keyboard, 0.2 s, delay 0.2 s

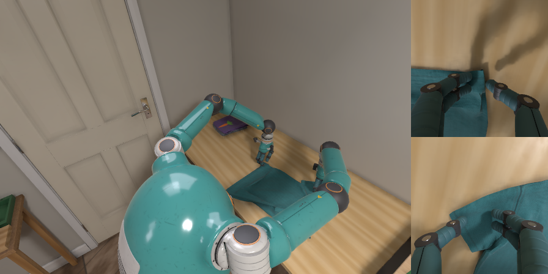R 445 866 688, 1 100 0, -59 1 -80, 40, tips 0 -29 146, 12 27 146, -12 27 146. L 230 862 892, -2 100 0, 80 2 60, 23, tips 0 20 144, 12 -20 145, -12 -21 145. Base. Camera 1654, -7 59 80, 99 12 0

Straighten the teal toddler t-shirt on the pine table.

R> f3 L> f5 z3 thumb 0 7 2 index 0 -3 2 middle 0 -4 2
